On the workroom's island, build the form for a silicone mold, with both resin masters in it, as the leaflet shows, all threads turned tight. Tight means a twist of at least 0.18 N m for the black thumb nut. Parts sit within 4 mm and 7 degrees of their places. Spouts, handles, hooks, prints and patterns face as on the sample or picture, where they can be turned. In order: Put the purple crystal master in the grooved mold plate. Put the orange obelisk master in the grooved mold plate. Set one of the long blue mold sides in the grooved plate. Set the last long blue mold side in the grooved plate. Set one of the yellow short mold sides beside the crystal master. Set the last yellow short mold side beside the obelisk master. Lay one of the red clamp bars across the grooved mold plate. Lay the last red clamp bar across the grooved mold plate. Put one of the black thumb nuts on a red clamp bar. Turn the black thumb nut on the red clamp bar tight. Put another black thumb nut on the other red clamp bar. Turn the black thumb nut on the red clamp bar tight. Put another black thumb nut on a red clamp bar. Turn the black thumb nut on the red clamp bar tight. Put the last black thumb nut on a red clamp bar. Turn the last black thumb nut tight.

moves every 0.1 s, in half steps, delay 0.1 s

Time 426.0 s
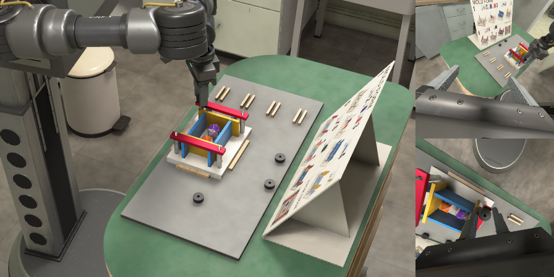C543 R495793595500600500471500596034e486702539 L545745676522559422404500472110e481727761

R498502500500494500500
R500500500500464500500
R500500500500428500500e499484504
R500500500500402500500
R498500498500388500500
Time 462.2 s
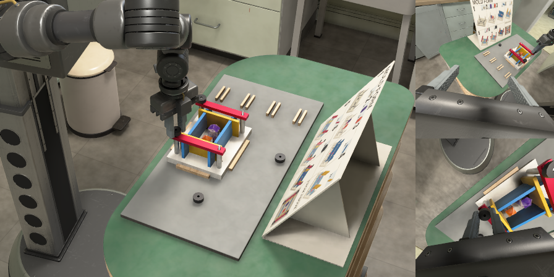C543 R480793563500600500582500557024e474683517 L545745676522559422404500472110e481727761

R500500502500618500500
R500500502500620500500
R500500502500620500500e500502498
R500500502500620500500
R500500502500620498500
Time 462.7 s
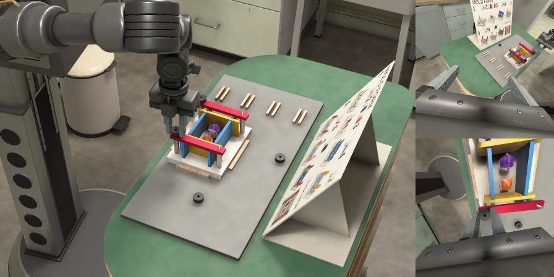C543 R480793563499600500590500456024e474684517 L544745676522559422404500472110e481727761

R500500502500620498500e500502498
R502500502500618500500
R502500500500620500500
R502500500500620500500e500500500
R502500500500618500500
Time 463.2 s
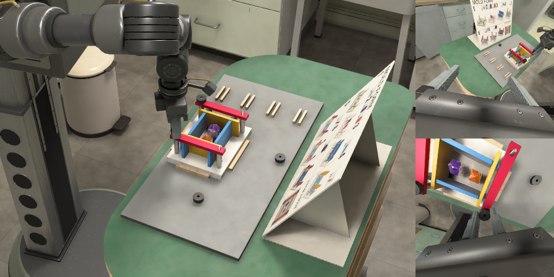C543 R479793563500600500507500400024e474685515 L544745676522559422404500472110e481727761

R502500500498618500500
R502500500498620500500
R502500500500620500500e500502500
R502500500500620500500
R500500500498618500500
